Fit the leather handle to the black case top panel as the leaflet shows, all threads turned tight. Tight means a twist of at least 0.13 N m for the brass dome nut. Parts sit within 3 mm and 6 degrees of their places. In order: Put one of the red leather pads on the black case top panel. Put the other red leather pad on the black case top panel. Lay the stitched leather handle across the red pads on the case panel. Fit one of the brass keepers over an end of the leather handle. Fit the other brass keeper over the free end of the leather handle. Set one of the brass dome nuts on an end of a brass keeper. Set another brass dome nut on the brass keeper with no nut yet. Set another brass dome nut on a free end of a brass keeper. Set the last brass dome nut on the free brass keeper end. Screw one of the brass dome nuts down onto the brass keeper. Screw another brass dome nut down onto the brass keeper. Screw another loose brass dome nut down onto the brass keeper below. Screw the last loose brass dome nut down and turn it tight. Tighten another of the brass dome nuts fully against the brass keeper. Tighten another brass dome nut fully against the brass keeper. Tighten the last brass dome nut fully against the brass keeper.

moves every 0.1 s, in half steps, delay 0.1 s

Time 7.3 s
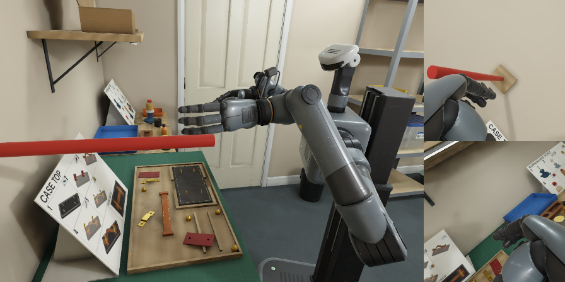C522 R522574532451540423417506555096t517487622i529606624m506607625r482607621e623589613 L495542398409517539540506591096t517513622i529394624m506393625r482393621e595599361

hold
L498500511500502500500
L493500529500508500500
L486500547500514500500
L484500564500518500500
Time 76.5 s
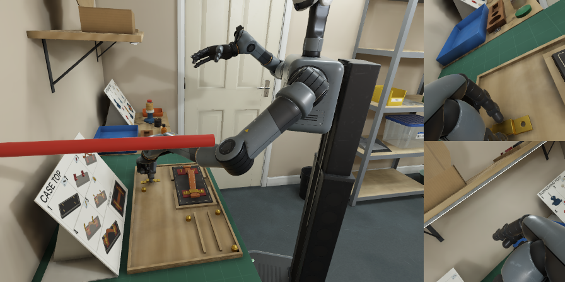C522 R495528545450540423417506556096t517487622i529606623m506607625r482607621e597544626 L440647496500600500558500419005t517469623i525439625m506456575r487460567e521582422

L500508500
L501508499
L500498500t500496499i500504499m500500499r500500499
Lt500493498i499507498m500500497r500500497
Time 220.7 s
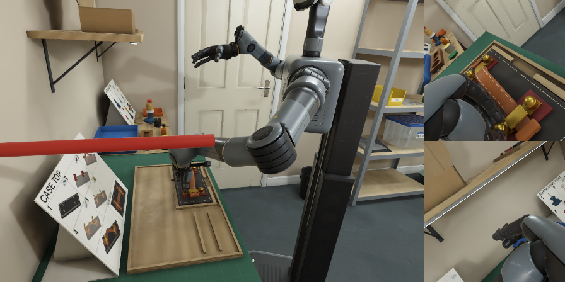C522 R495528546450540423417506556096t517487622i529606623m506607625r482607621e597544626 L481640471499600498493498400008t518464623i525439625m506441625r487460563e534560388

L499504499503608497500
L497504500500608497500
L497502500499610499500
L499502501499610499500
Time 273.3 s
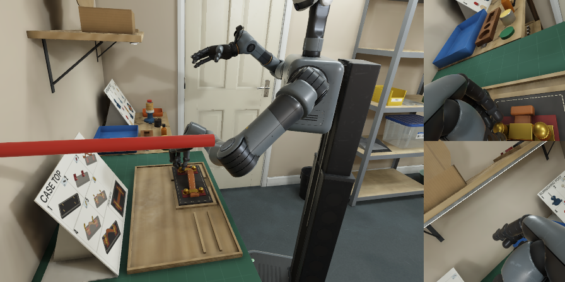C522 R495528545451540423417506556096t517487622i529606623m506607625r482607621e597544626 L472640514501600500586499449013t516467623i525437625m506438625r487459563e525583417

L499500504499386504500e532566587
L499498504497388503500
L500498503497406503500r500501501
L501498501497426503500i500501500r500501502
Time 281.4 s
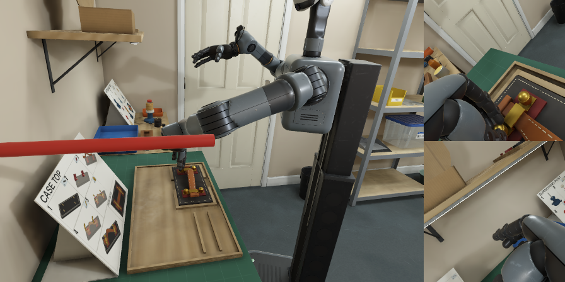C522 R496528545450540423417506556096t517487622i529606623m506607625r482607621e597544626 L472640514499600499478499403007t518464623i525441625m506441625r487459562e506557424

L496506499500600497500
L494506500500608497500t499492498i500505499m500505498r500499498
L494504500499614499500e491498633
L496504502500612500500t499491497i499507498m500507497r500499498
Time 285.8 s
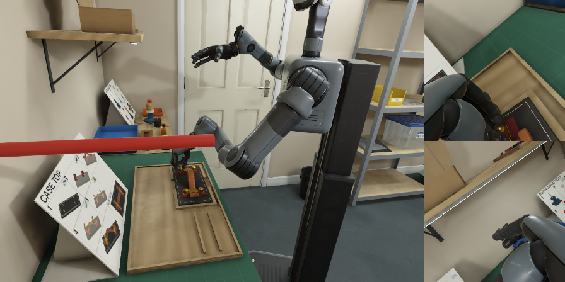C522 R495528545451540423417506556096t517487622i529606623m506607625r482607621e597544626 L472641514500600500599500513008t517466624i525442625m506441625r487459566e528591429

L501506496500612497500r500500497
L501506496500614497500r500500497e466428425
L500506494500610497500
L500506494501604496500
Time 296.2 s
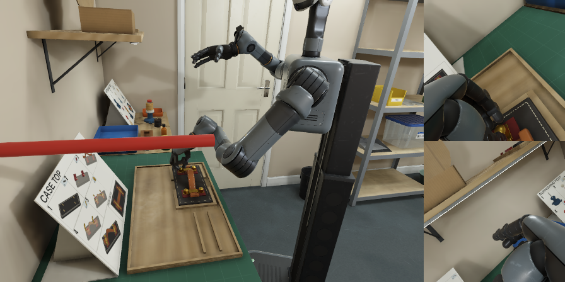C522 R495528546451540423417506556096t517487622i529606623m506607625r482607621e597544626 L472640514500600501593500538013t516468624i525438625m506439625r487460567e528592439

L500498500
hold
hold
L500508500499504499500t500495500i500504500m500505500
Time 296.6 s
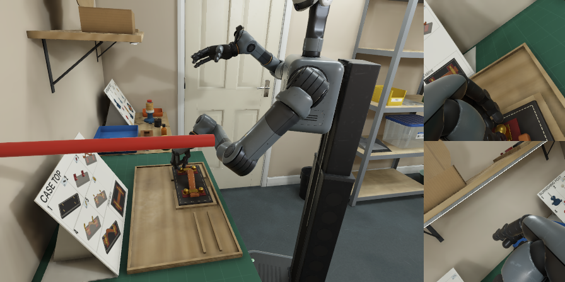C522 R495528545450540423417506556096t517487622i529606623m506607625r482607621e597544626 L472640514500600500590500544013t516468624i525438625m506439625r487460567e528592440

L500512500499512499500i500505500
L500508500500534500500t500495500i500505500m500505500
L501506499500556500500t501500500i500499500m500506500e488480440
L500508497501584499500t501494498i500502499m500503498
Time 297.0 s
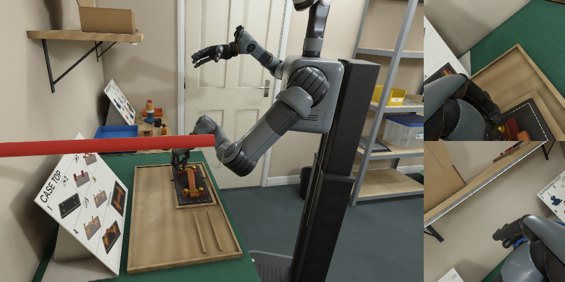C522 R495528545451540423417506556096t517487622i529606623m506607625r482607621e597544626 L472641514500600499596501527008t516466624i525441625m506442625r487460567e526590433

L500510497500606497500t501491497i500504498m500503497r500500498
L503508497500614497500t500490497m500502498r500500497e475438412
L500508497500614497500e465422429
L500510497501610496500r500500497e456412454
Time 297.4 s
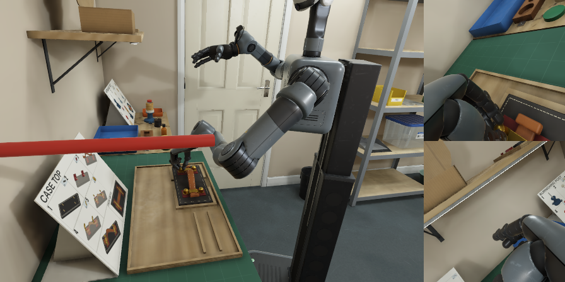C522 R495528545450540423417506556096t517487622i529606623m506607625r482607621e597544626 L472641514499600499587500451007t517465624i525441624m506442625r487460565e520577416

L500510497501606496500
L498508496500590497500
L497508494500570497500
L497508494500560497500
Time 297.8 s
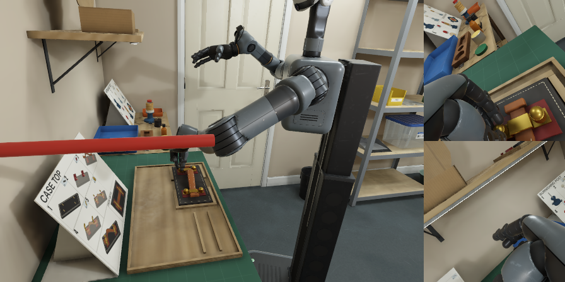C522 R495528545450540423417506556096t517487622i529606623m506607625r482607621e597544626 L472641514499600499532500405008t517465624i525441624m506442625r487460562e509557415

L495508493500558497500
L496508496499558499500
L497508497499568499500e498534534
L497506497500582497500e500556550
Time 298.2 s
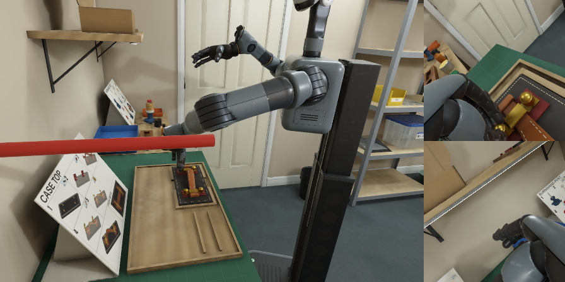C522 R496528546450540423417506556096t517487622i529606623m506607625r482607621e597544626 L472641514499600499488499401007t517465624i525440624m506442625r487460562e505553423

L497506497500594497500t499493498
L497506500499606499500
L497506500499614499500
L497504500499616499500e498500637
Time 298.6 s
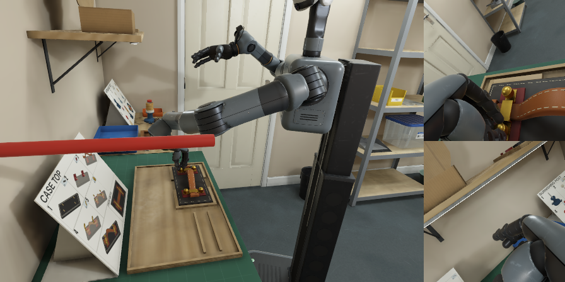C522 R495528545450540423417506556096t517487622i529606623m506607625r482607621e597544626 L471641514499600500424499435007t517464623i525440625m506441625r487460562e503559443

L497504500499604499500
L499504499499584499500e515492607
L499502499499558499500
L497502497497528500500
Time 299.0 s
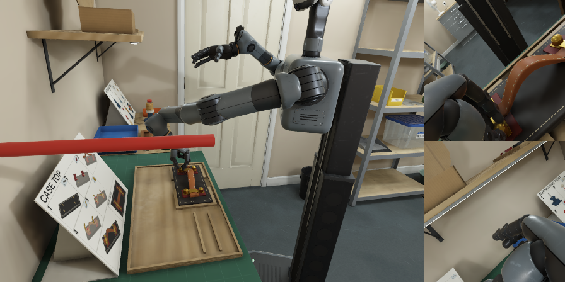C522 R495528546450540423417506556096t517487622i529606623m506607625r482607621e597544626 L472641514500600500400500500007t517464623i525440625m506441625r487460562e505558465

hold
hold
L498496496500496500500t499495499
L498490496500488500500t500498500i500502500m500502500
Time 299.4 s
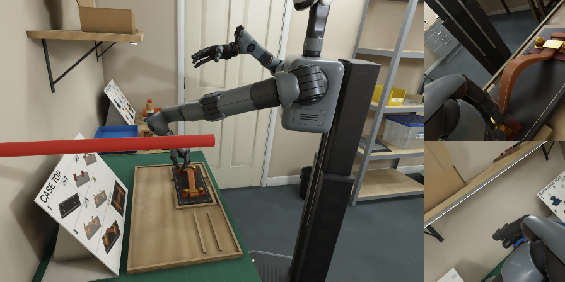C522 R495528545450540423417506556096t517487622i529606623m506607625r482607621e597544626 L472641514500600499400500506007t516464623i525440625m506441625r487460562e506558466

L499492499500470503500t501501500i500499500m500500499
L499500499500446503500t501503500i500496500m500499499
L501502496500422500500t500505500i500496500m500497499e484498411
L503502497500404500500t500504500i500497500r500500502
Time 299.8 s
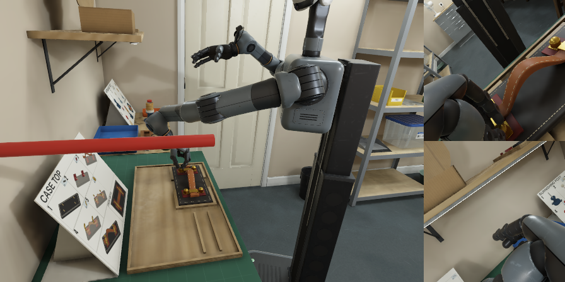C522 R495528545451540423417506556096t517487622i529606624m506607625r482607621e597544626 L471640514499600499403499476008t517464623i525440624m506441624r487460562e503557452

L503502497501394501500e498492378
L501502499503394500500i500500501m500498501r500500501
L503500497503396500500r500500501e510478401
L504500498501400501500i500501500e505454421
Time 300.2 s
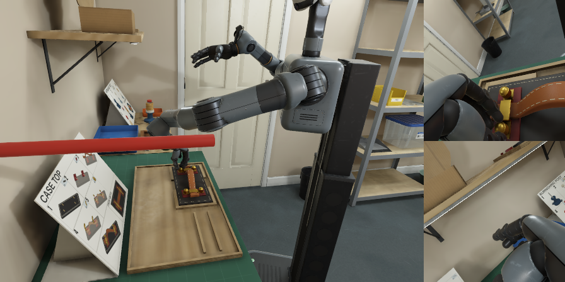C522 R495528545451540423417506556096t517487622i529606623m506607625r482607621e597544626 L471640514500600498448499415014t517467623i525437625m506438625r487460564e503554429

L503500500501418501500
L500500500501438501500e498454476
L500500500501446501500e502474480
L503500500501450501500
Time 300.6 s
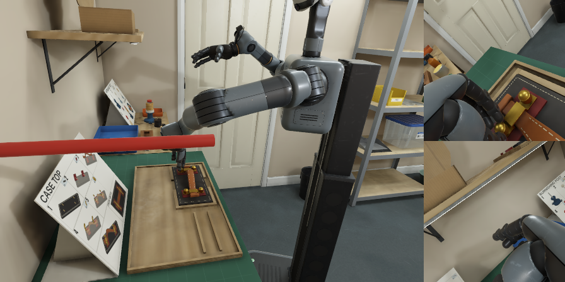C522 R495528545450540423417506556096t517487622i529606623m506607625r482607621e597544626 L471640514500600498503498400014t517467623i525438625m506438625r487460565e503545421

L507502501503448500500e531560458
L506502503501438501500i500501500
L501502499500424503500r500500501e558610467
L499500501500412503500t500501500
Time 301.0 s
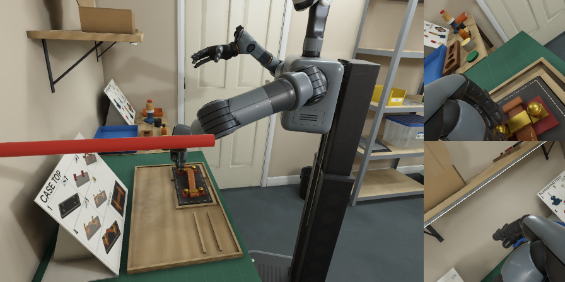C522 R495528545451540423417506556096t517487622i529606623m506607625r482607621e597544626 L472640514501600499545499411013t517467623i525439625m506438625r487460565e512561413

L499500501500400503500i500499500r500500502
L499498501500394503500
L499500501499392504500e528574561
L500500500497392503500
